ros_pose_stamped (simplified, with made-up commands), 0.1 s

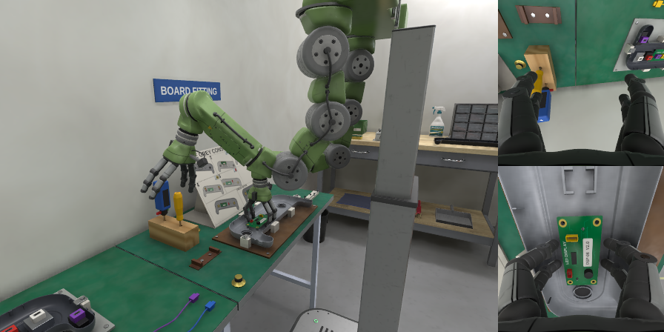R 355 32 25, 0 0 -100, -100 1 0, 67, tips 18 -41 146, 18 42 146, -18 41 146, -18 -41 146. L 446 409 260, 33 18 -93, -2 98 19, 126, tips 18 74 147, 18 -74 147, -18 -74 147, -18 74 147. Base. Camera -146 925 519, 51 -82 -25, -85 -52 -1
right_pose: {position: {x: 0.3552, y: 0.0324, z: 0.0249}, orientation: {x: -0.704, y: 0.710, z: -0.001, w: 0.002}}
right_gripper: {position: 0.0668}
right_thumb: {thumb_x: 0.0184, thumb_y: -0.0408, thumb_z: 0.1463}
right_index: {index_x: 0.0184, index_y: 0.0420, index_z: 0.1463}
right_middle: {middle_x: -0.0184, middle_y: 0.0406, middle_z: 0.1463}
right_ring: {ring_x: -0.0184, ring_y: -0.0414, ring_z: 0.1462}
left_pose: {position: {x: 0.4461, y: 0.4092, z: 0.2599}, orientation: {x: 0.007, y: 0.981, z: 0.095, w: 0.168}}
left_gripper: {position: 0.1261}
left_thumb: {thumb_x: 0.0183, thumb_y: 0.0742, thumb_z: 0.1469}
left_index: {index_x: 0.0184, index_y: -0.0740, index_z: 0.1467}
left_middle: {middle_x: -0.0184, middle_y: -0.0741, middle_z: 0.1467}
left_ring: {ring_x: -0.0184, ring_y: 0.0739, ring_z: 0.1467}
base: {forward: 0.0000, left: 0.0000, turn_left: 0.000}

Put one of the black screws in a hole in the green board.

right_pose: {position: {x: 0.3555, y: 0.0323, z: 0.0264}, orientation: {x: -0.704, y: 0.710, z: -0.001, w: 0.002}}
right_gripper: {position: 0.0660}
right_thumb: {thumb_x: 0.0184, thumb_y: -0.0402, thumb_z: 0.1463}
right_index: {index_x: 0.0184, index_y: 0.0410, index_z: 0.1463}
right_middle: {middle_x: -0.0184, middle_y: 0.0412, middle_z: 0.1464}
right_ring: {ring_x: -0.0184, ring_y: -0.0409, ring_z: 0.1461}
left_gripper: {position: 0.1239}
left_thumb: {thumb_x: 0.0183, thumb_y: 0.0682, thumb_z: 0.1469}
left_index: {index_x: 0.0184, index_y: -0.0680, index_z: 0.1467}
left_middle: {middle_x: -0.0184, middle_y: -0.0681, middle_z: 0.1467}
left_ring: {ring_x: -0.0184, ring_y: 0.0679, ring_z: 0.1467}
base: {forward: 0.0001, left: 0.0000, turn_left: 0.000}
